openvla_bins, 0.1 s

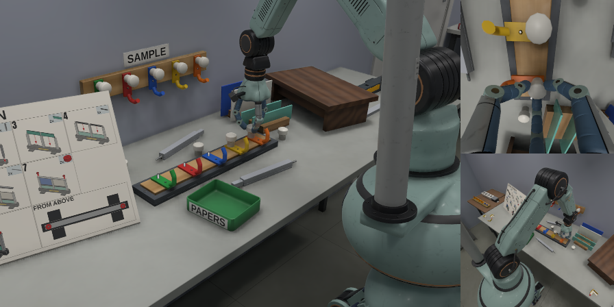R 65 -82 1431, -3 89 46, -30 -45 84, 25, tips 0 -20 146, 18 10 146, -17 9 146. Base. Camera 662, 4 -88 -47

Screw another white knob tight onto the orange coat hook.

128 128 128 127 167 147 17 128 128 128 128 128 128 128 128 128 128 128 128
